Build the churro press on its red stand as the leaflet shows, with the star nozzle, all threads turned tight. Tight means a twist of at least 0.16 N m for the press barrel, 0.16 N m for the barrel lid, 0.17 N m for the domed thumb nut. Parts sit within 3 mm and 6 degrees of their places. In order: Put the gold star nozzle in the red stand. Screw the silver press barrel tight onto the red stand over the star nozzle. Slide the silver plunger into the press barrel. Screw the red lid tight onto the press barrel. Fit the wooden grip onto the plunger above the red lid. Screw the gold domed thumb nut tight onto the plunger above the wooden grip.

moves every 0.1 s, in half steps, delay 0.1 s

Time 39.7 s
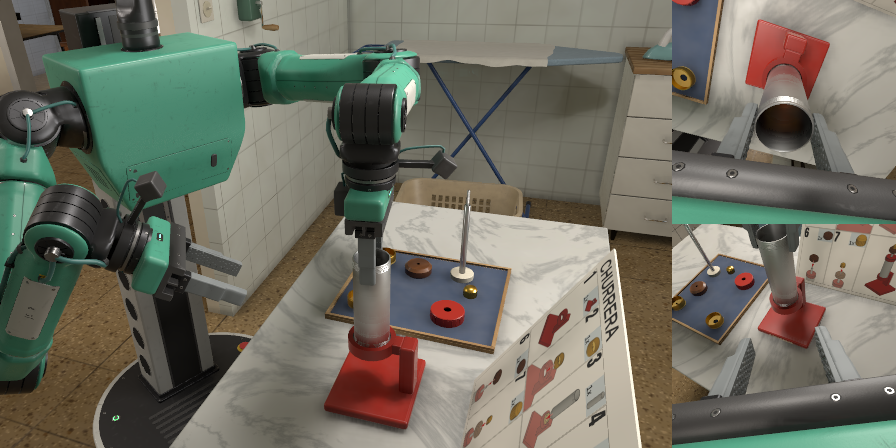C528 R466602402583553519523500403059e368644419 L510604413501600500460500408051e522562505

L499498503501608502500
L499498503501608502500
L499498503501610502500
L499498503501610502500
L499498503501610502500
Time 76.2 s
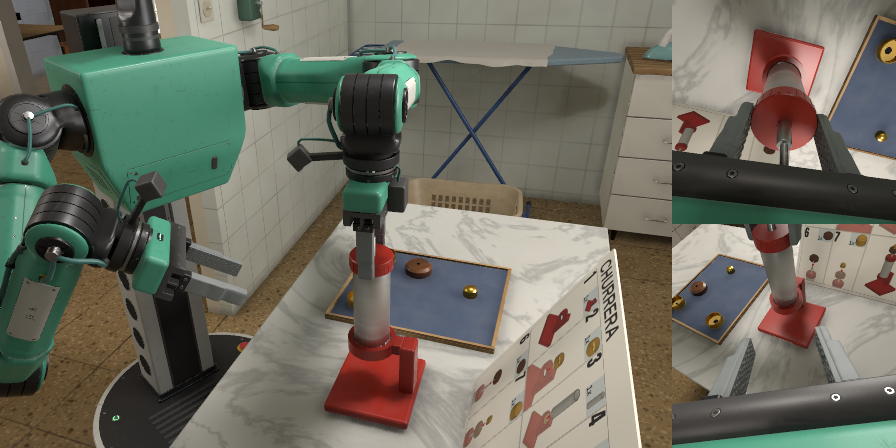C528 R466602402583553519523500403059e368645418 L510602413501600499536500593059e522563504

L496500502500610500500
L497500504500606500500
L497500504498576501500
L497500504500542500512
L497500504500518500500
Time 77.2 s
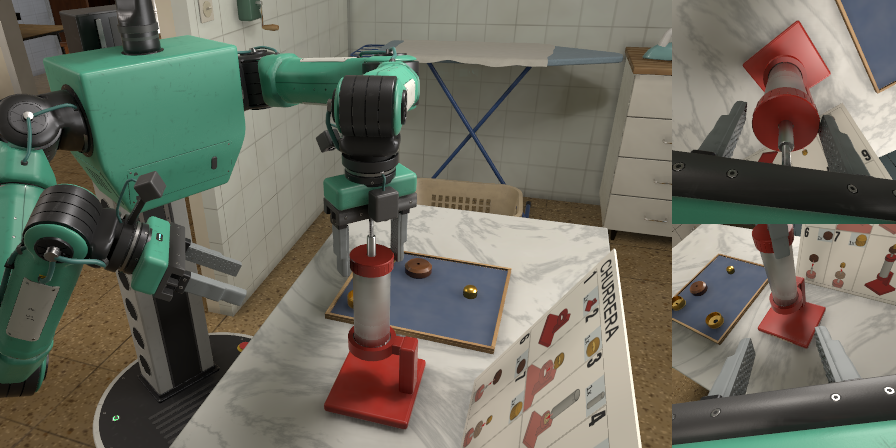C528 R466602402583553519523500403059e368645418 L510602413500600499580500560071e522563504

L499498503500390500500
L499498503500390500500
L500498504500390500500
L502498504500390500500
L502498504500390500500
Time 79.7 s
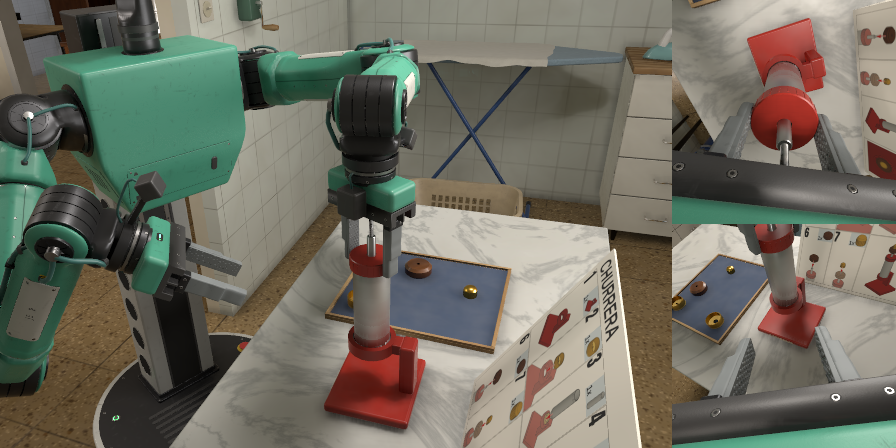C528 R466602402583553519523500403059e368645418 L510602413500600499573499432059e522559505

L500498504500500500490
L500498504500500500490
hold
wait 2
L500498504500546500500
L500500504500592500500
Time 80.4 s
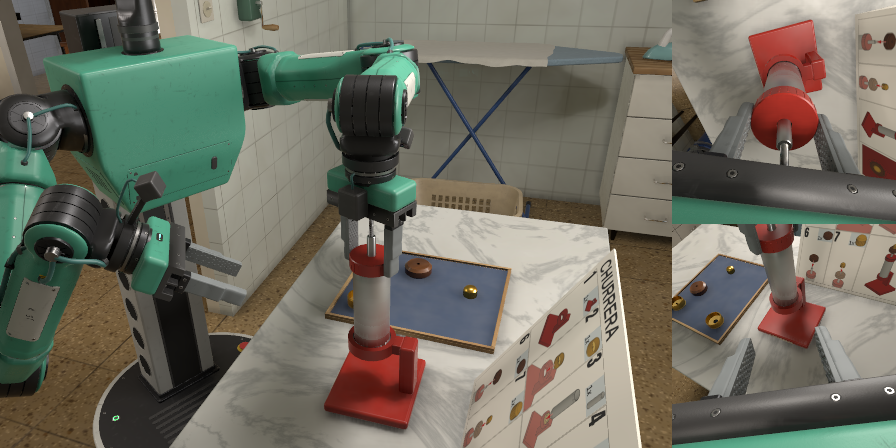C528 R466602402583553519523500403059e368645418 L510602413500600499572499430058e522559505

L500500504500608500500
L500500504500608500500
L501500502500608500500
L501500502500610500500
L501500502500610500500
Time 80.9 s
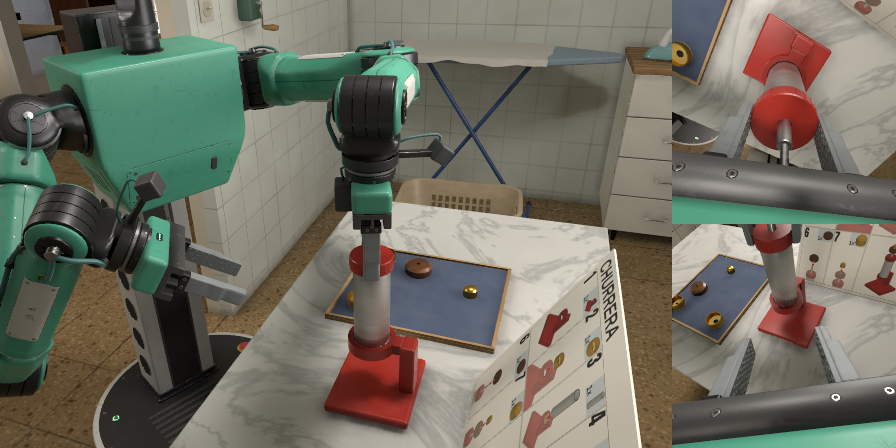C528 R466602402583553519523500403059e368645418 L510602413500600500490500401058e522560505

L501500502500608500500
L501498502500608500500
L500498500498608501500
L500498500498610501500
L500500500498610501500
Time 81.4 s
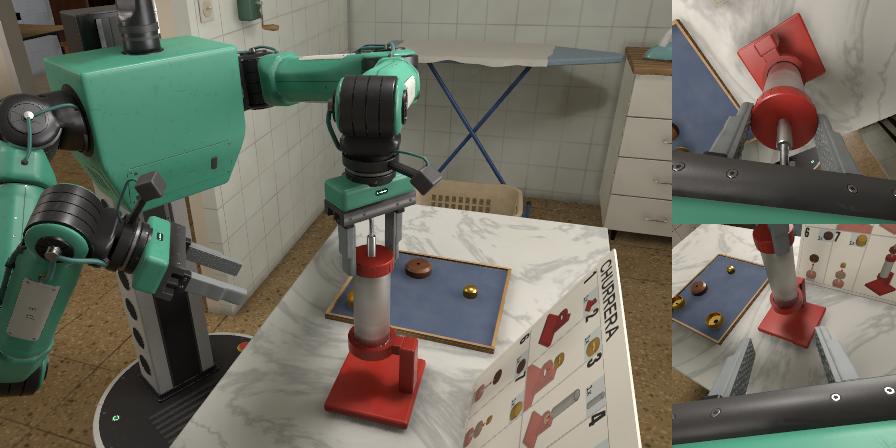C528 R466602403583553519523500403059e368645418 L510602413500600500406500465058e522561505

L500500500498610501500
L499498498498610501500
L497498499498608501500
L497498499498608501500
L497498499498610501500
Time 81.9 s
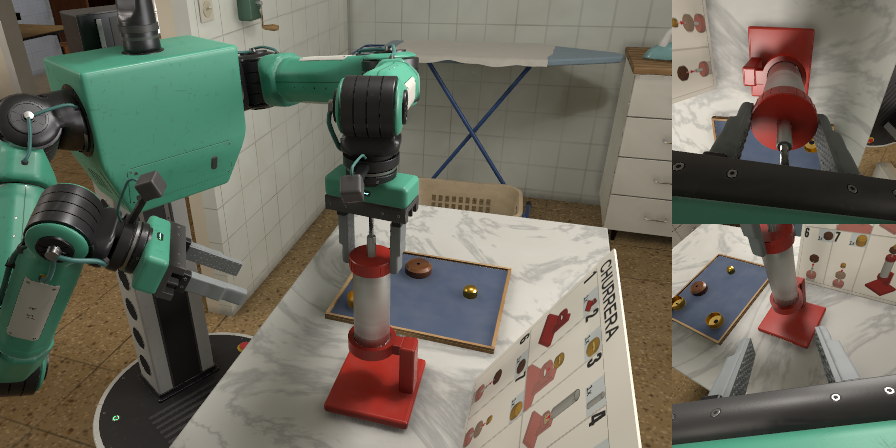C528 R466602403583553519523500403059e368645418 L510602413501600500421501562058e522562505

L496500500498608501500
L496498500499610503500
L496498500501610502500
L496498500500610500500
L496498502500602500500
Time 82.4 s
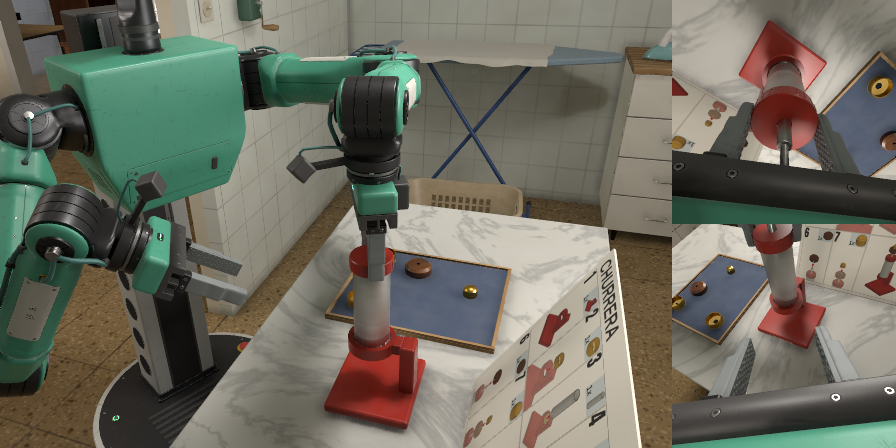C528 R466602402583553519523500403059e368645418 L511602413501600499511501599058e522563504

L495498503501574502500
L495498503501544502513
L495498503500520500500
L496498502500496500500
L499498503500452500500
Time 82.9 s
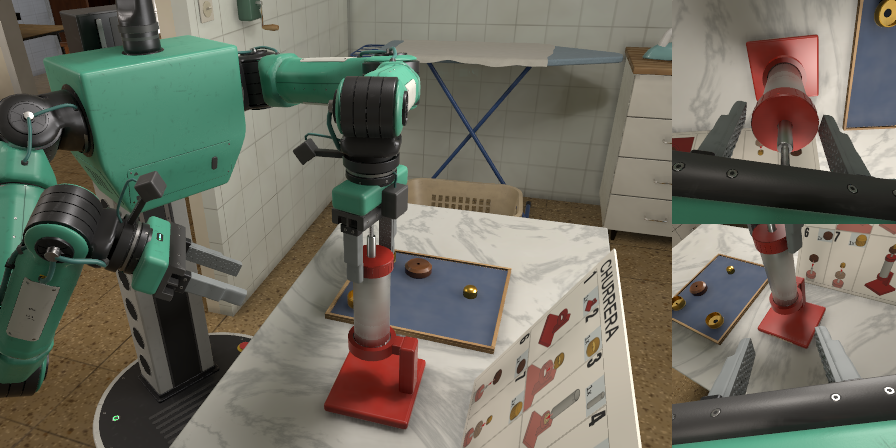C528 R466602402583553519523500403059e368645418 L510602413501600499556500583071e522563504

L500498504500412500500
L500498504500394500500
L502498504500390500500
L499498503500388500500
L499498503500388500500
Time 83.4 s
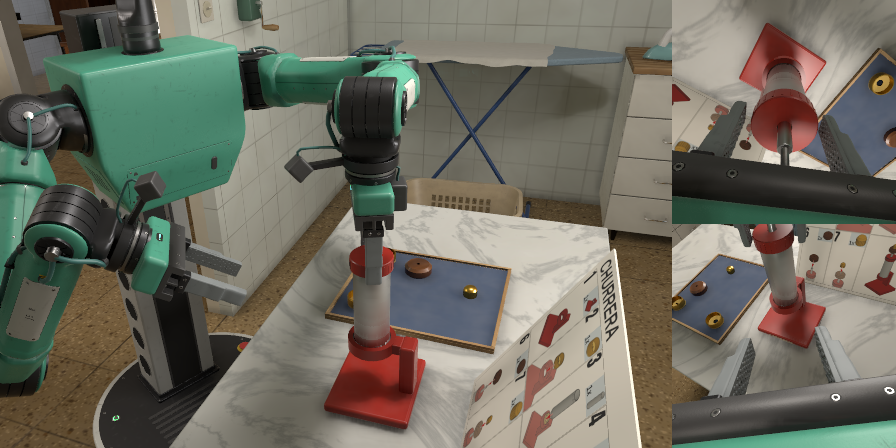C528 R466602402583553519523500403059e368645418 L510602413501600500475500597071e522563504

L499498503500390500500
L500498504500390500500
L500498504500388500500
L500498504500388500500
L499498503499390498500
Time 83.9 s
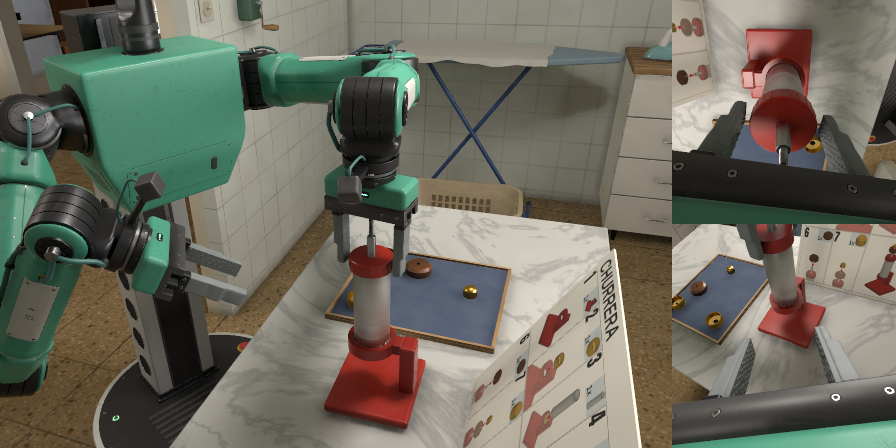C528 R466602402583553519523500403059e368645418 L510602413500600500404500527071e522562504

L499498503499390498500
L500498504500390500500
L502498504500390500500
L501498502500390500500
L499498503500388500500
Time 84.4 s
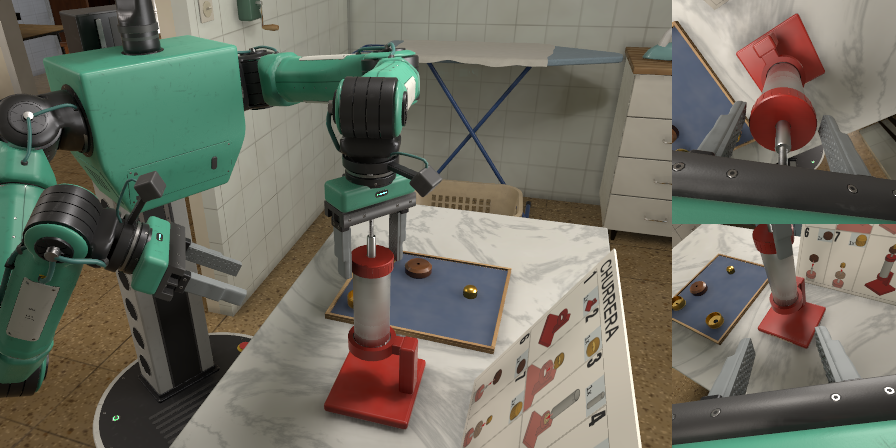C528 R466602402583553519523500403059e368645418 L510602413500600500427500431071e522561505

L499498503500390500500
L500498504500390500500
L500498504500388500500
L499498503500390500500
L499498503500390500500
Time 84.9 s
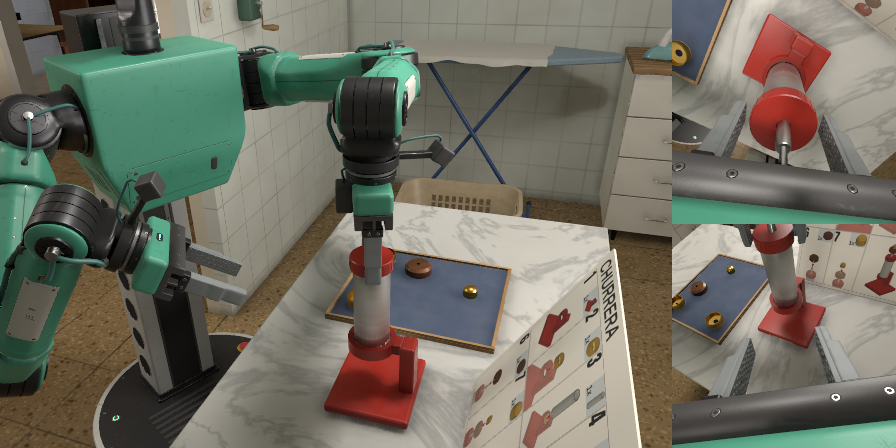C528 R466602402583553519523500403059e368645418 L510602413500600499522499402071e522560505

L499498503500396500460
L500498504500434500460
L500498504500474500460
hold
L499498503500500500460
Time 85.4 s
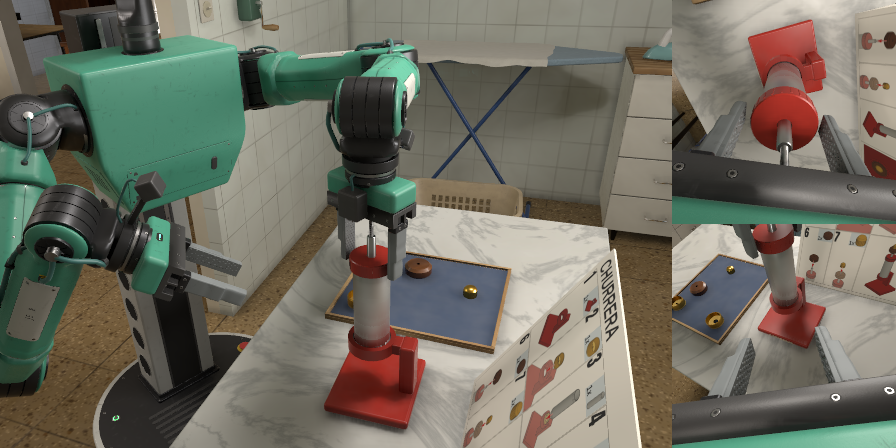C528 R466602402583553519523500403059e368645418 L510602413500600499574499433059e522559505

L499498503500500500490
L499498503500500500490
L499498503500500500490
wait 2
L500498504500546500500
L500498504500590500500
L499498503500606500500
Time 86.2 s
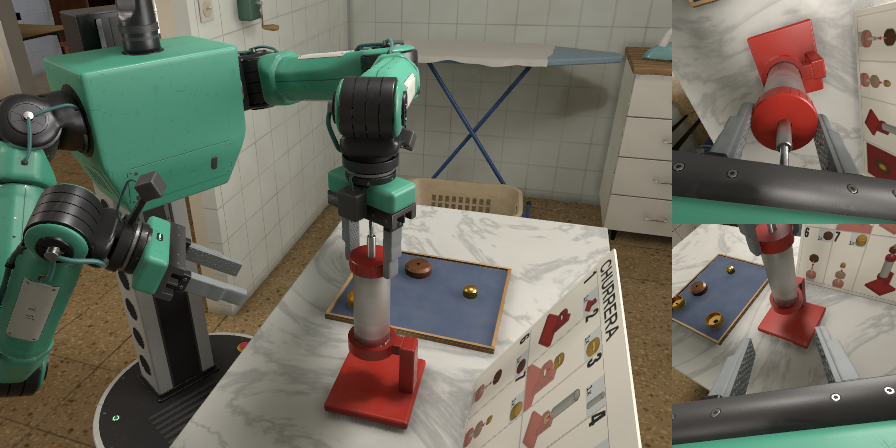C528 R466602402583553519523500403059e368645418 L510602413500600499557499418058e522560505

L499498503500608500500
L499498503500610500500
L501498502500610500500
L501498502500608500500
L501498502500608500500
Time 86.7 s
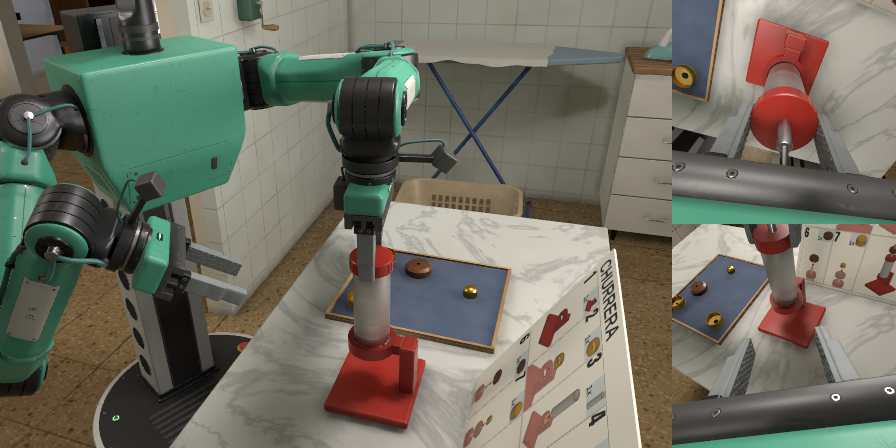C528 R466602403583553519523500403059e368645418 L510602413500600500460500408058e522561505

L501498502500608500500
L500498500500610500500
L500498500500610500500
L500498500498608501500
L500498500498608501500
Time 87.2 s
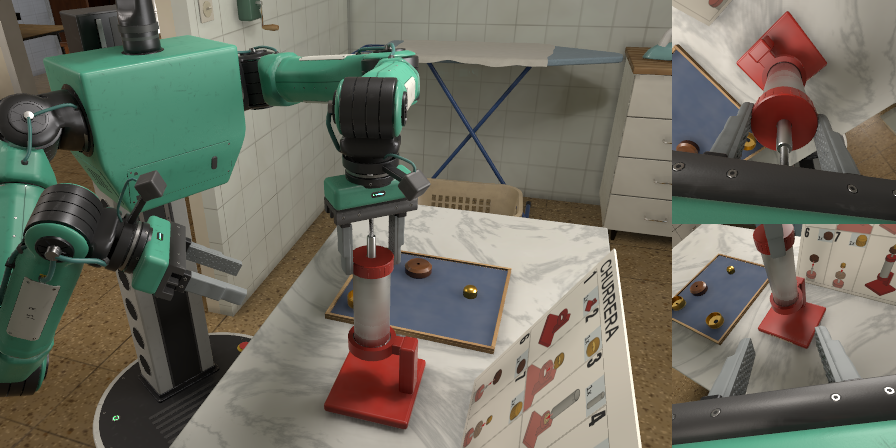C528 R466602403583553519523500403059e368645418 L510603413501600500403501475058e522562505

L498498501500608500500
L498498501498610501500
L498498501498610501500
L498498501500608500500
L498498501500608500500
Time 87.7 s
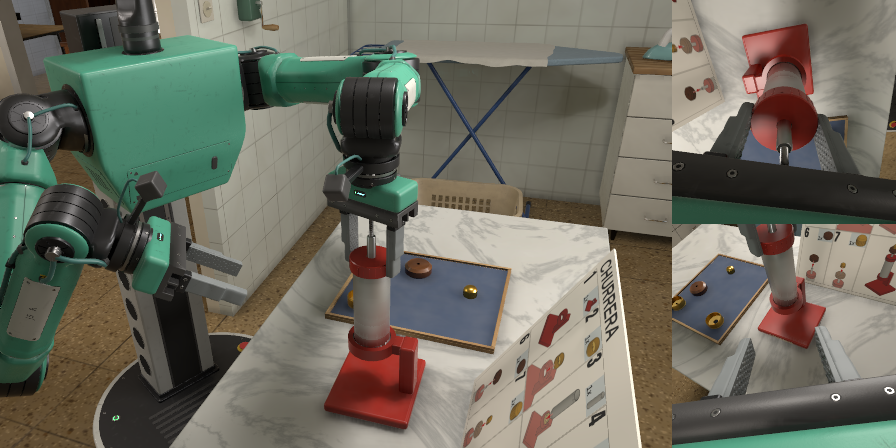C528 R466602402583553519523500403059e368645418 L510603413501600499436501577058e522563505

L496498502499608503500
L496498502501610502500
L496498502500610500500
L496498502500604500500
L496498502500576500500
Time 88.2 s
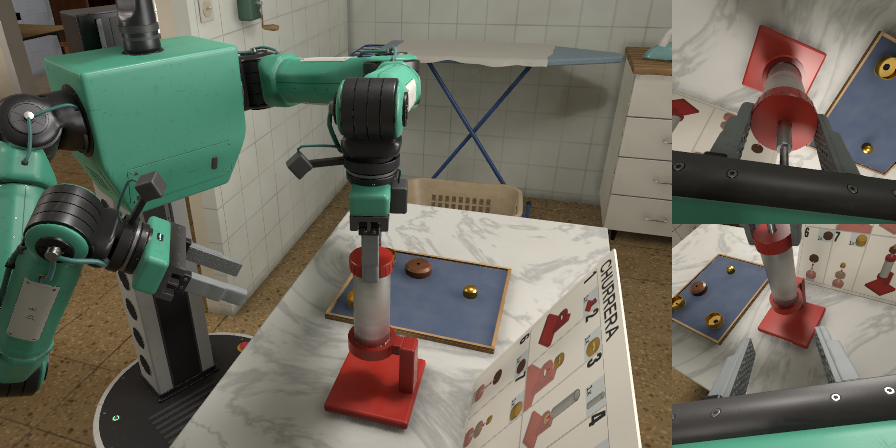C528 R466602402583553519523500403059e368645418 L510603413501600499531500595058e522563504

L496498502500544500513
hold
L497498504500496500500
L500498504500454500500
L502498504500412500500
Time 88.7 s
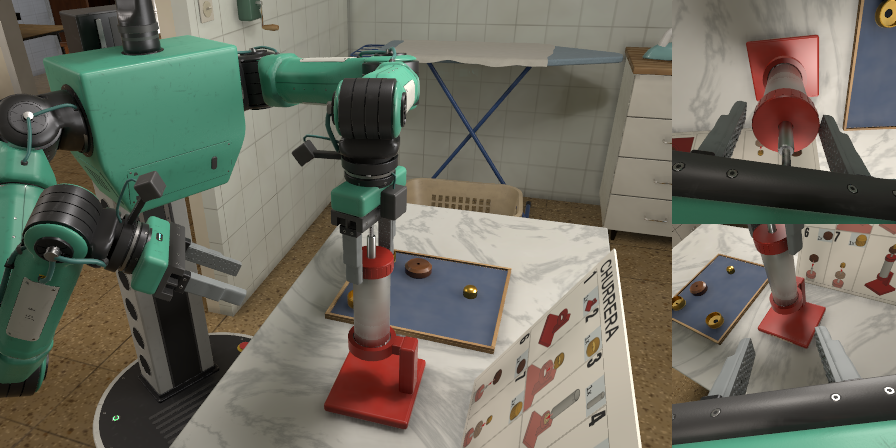C528 R466602402583553519523500403059e368645418 L510603413501600499551500586071e522563504

L499498503500392500500
L499498503500388500500
L499498503500388500500
L500498504500390500500
L500498504500390500500
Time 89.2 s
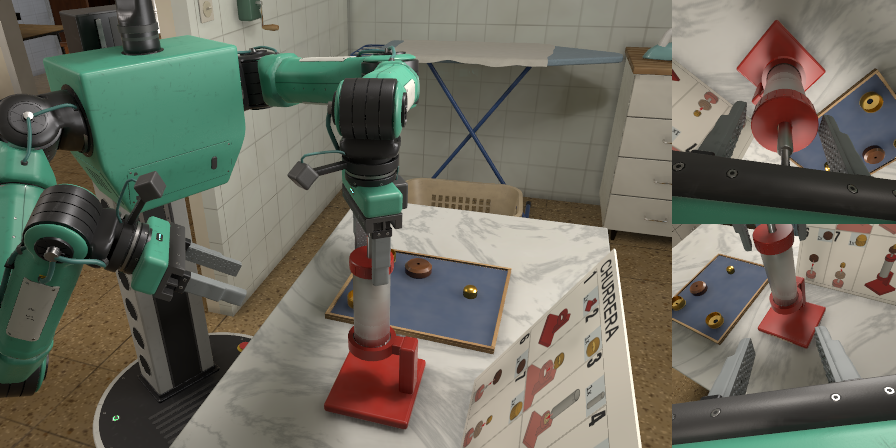C528 R466602402583553519523500403059e368645418 L510603413500600500455500589071e522563504

L500498504500388500500
L499498503500388500500
L499498503499390498500
L500498504499390498500
L500498504500388500500
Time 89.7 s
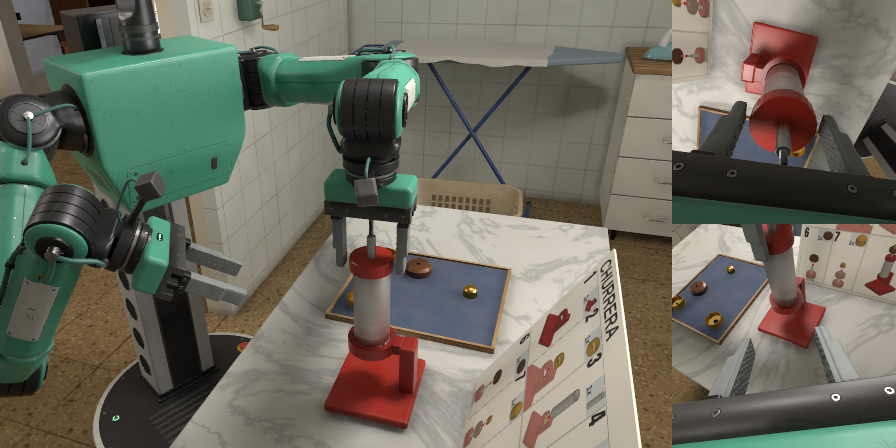C528 R466602402583553519523500403059e368645418 L510603413501600500400501508071e522562505

L502498504500388500500
L501498502500388500500
L499498503500390500500
L499498503500390500500
L499498503500390500500
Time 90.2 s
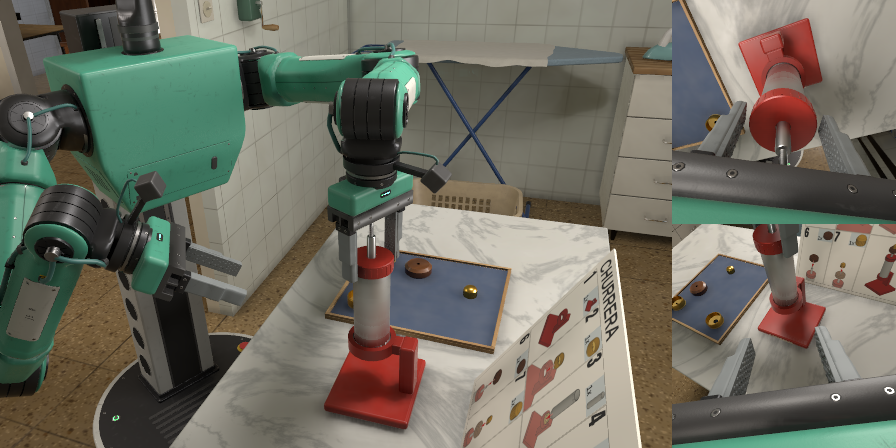C528 R466602402583553519523500403059e368645418 L510603413500600500443500418071e522561505

L500498504500388500500
L500498504500388500500
L499498503500390500500
L499498503500390500500
L499498503502396499460
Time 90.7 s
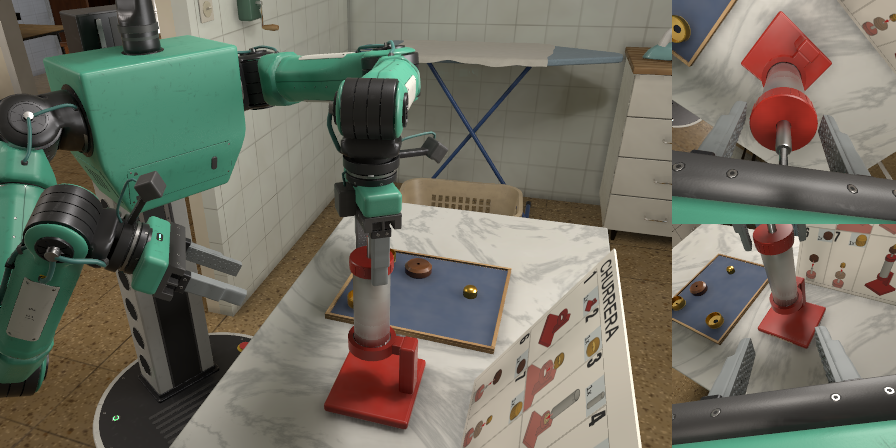C528 R466602402583553519523500403059e368645418 L510603413500600499542499409071e522560505

L500498504500434500460
L500498504500474500460
L500498504500496500490
L500498504500500500490
L500498504500500500490
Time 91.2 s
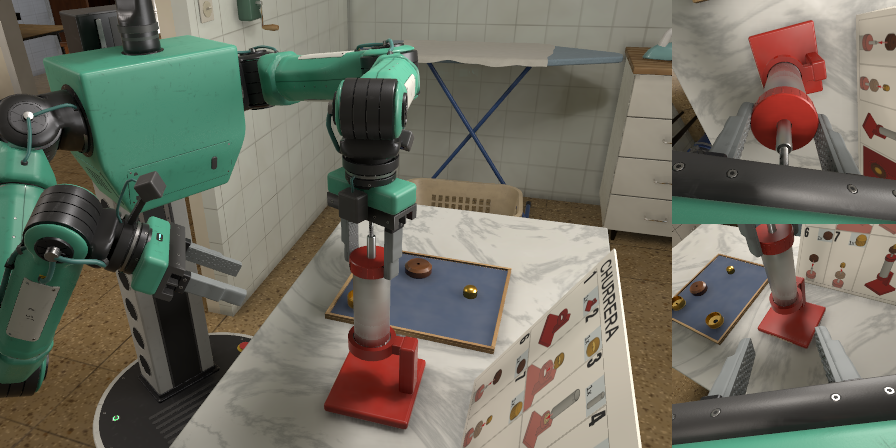C528 R466602402583553519523500403059e368645418 L510603413500600499574499433058e522560505

hold
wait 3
L500498504500546500500
L500498504500590500500
L499498503500606500500
L501498502500608500500
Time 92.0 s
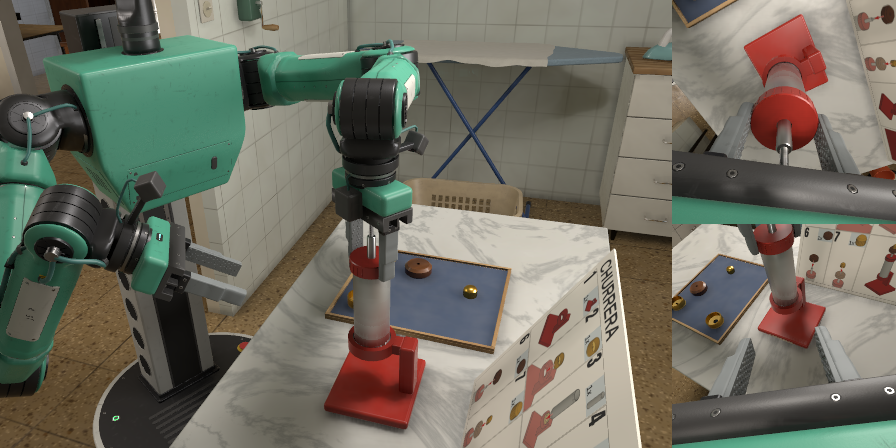C528 R466602402583553519523500403059e368645418 L510603413500600500540499408058e522560505

L501498502498608501500
L501498502498608501500
L501498502500608500500
L501498502498608501500
L500498500498608501500
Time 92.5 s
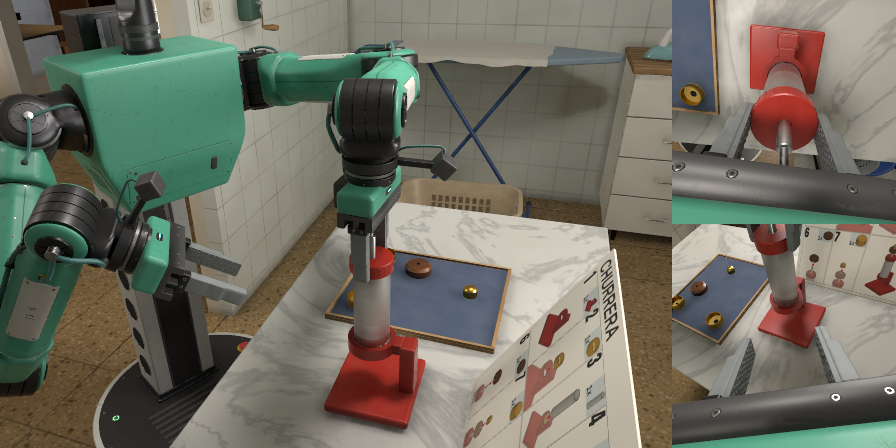C528 R466602402583553519523500403059e368645418 L510603413501600500443500418058e522561505

L500498500498608501500
L500498500498610501500
L500498500498610501500
L500498500498608501500
L499498498498608501500
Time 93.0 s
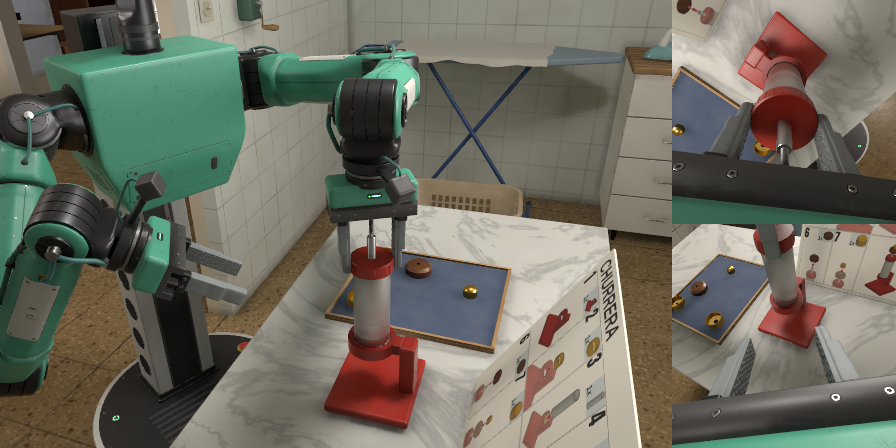C528 R466602403583553519523500403059e368645418 L510603413501600500400501505058e522562505

L497498499498608501500
L497498499499608503500
L497498499499608503500
L497498499499610503500
L496498500501608502500
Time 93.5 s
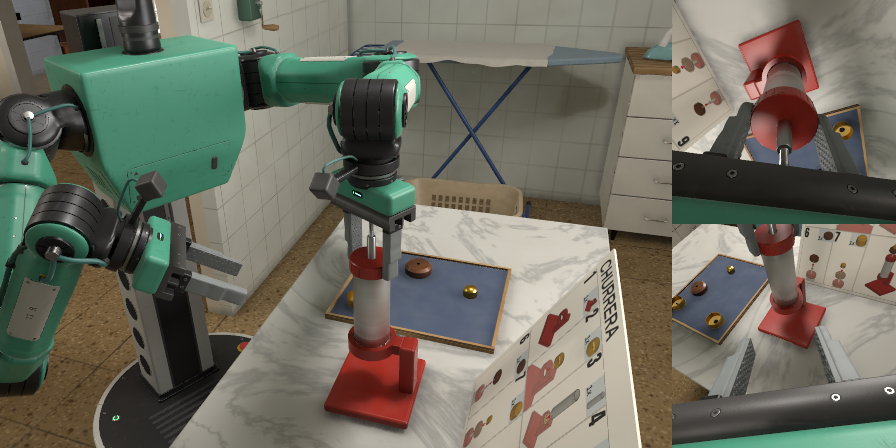C528 R466602403583553519523500403059e368645418 L510603413501600499443501582058e522563505

L496498500501606502500
L496498502501592502500
L496498502501574502500
L496498502501556502500
L496498502500546500500
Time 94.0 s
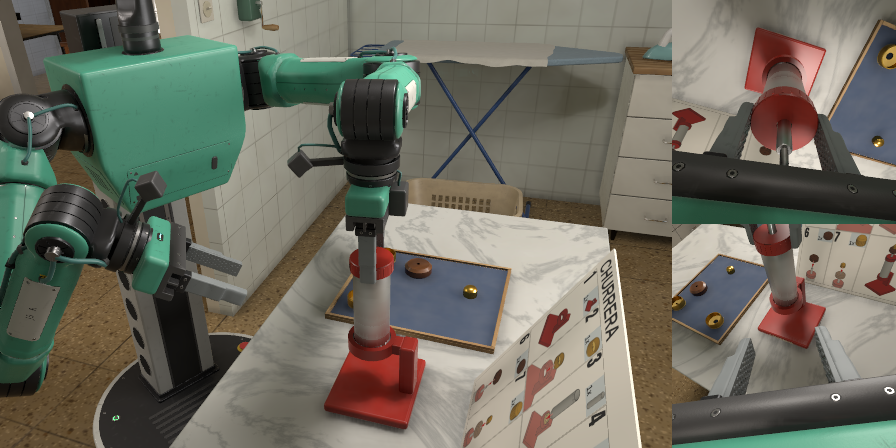C528 R466602402583553519523500403059e368645418 L510603413501600499532501595058e522563505

L496498502500536500500
L496498502500528500500
L496498502500518500500
hold
L496498502500504500500
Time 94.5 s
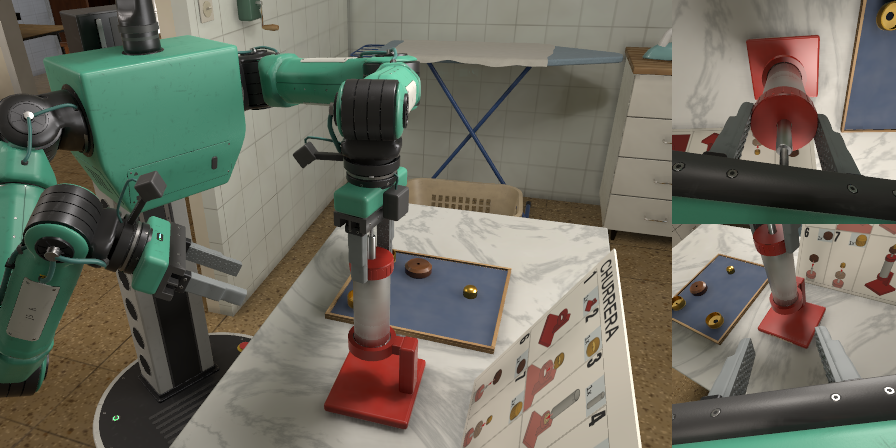C528 R466602402583553519523500403059e368645418 L510603413501600499554500584058e522563504

L496498502500504500500
L496498502500504500500
L496498502500504500500
hold
hold
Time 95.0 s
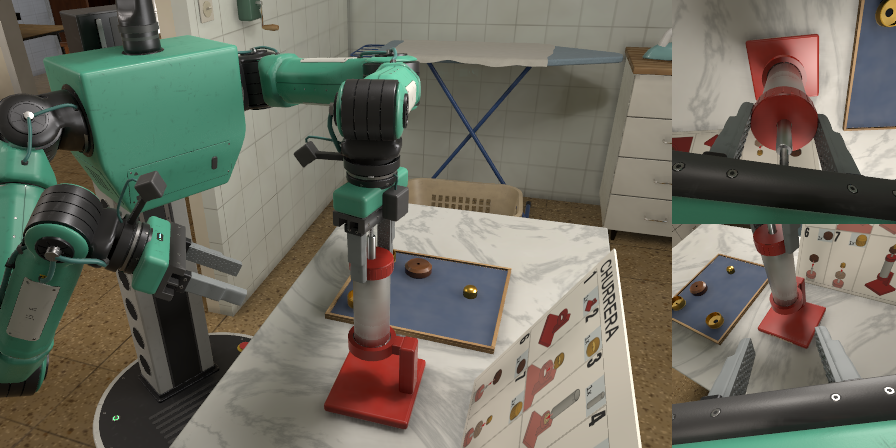C528 R466602402583553519523500403059e368645418 L510603413501600499556500583058e522563504

hold
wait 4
L496498502500502500518
hold
hold
L500498504
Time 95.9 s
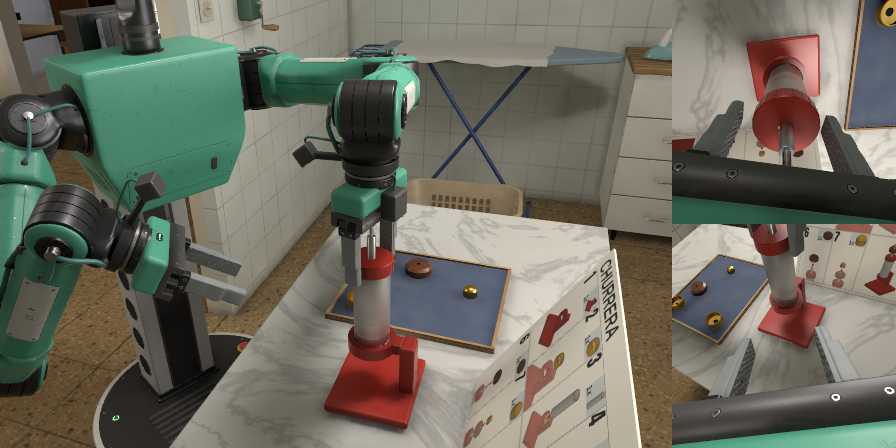C528 R466602402583553519523500403059e368645418 L510603413501600499557500582076e522563504

hold
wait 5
L502498504
hold
L500498504
hold
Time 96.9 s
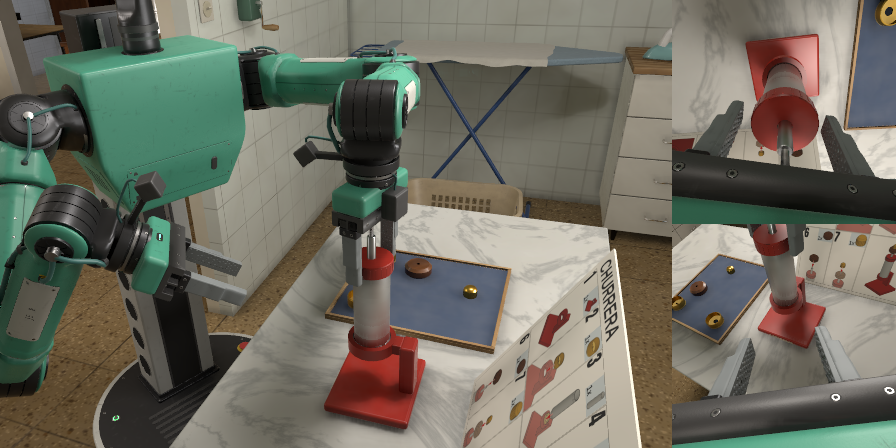C528 R466602402583553519523500403059e368645418 L510603413501600499557500582076e522563504

hold
L499472507
L498448517
L488448547
L481466580
L480498603
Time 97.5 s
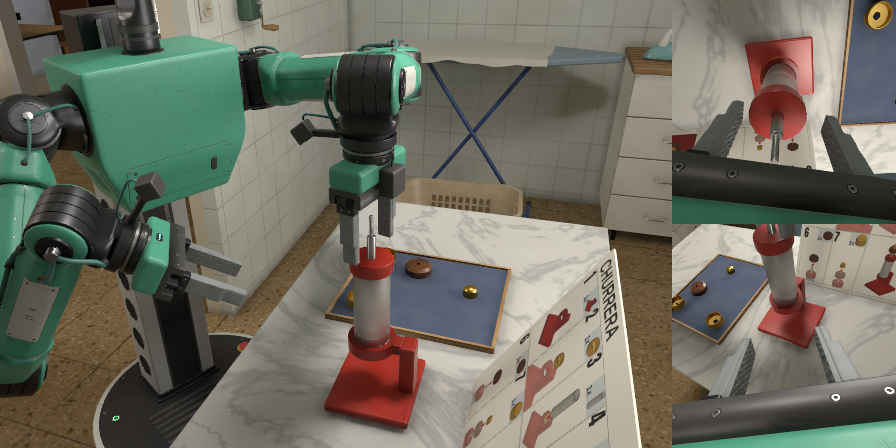C528 R466602402583553520523500403059e368645418 L508595419501600499557500582076e528559511

L477526614
L478546618498490501500
L482552616493476499500
L492554604486448499500
L503550591477424499500
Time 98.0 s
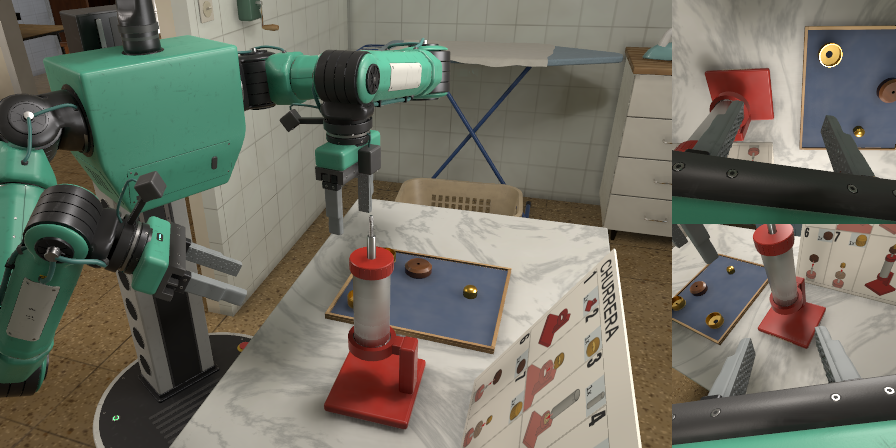C528 R466602402583553520523500403059e368645418 L503602446502600496550503587076e541565530

L513546581471412504500
L522540572468410508500
L527540565467410511500
L534538561465412516500
L540536558462412522500
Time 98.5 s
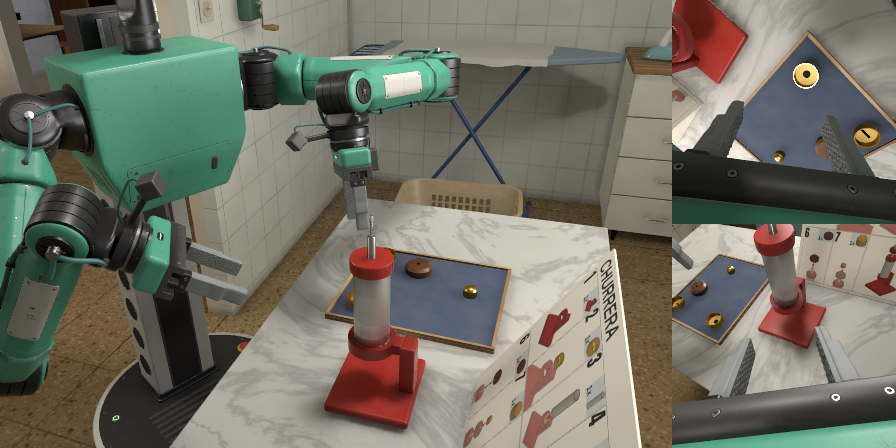C528 R466602403583553520523500403059e368645418 L508615466510596473475529592076e551575559

L546536557461414525500
L550534553460418528500
L553534549458420531500e484534624
L555536548456422537500e474526622
L554540546456426541500e468522619
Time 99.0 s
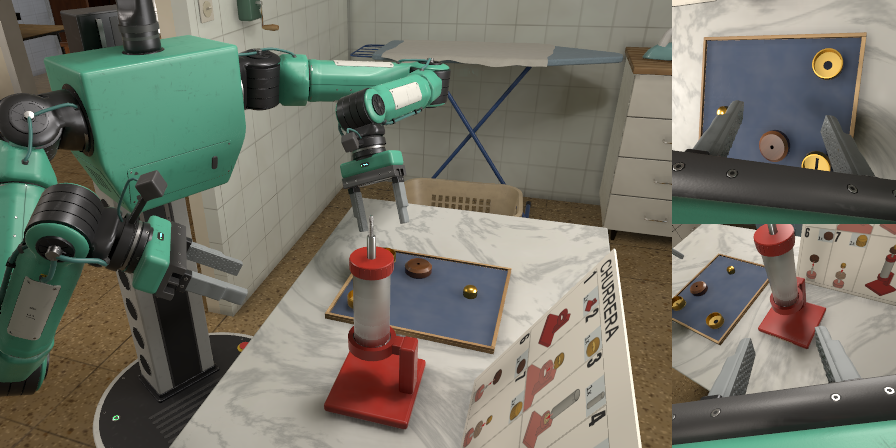C528 R467602403583553519523500403059e368645419 L522626482519583447410536524076e549587599

L556550545455430544500e461518615
L555558544456438541500e459510598
L541560530470458529500
L525556514485480515500
L511534503494494506500
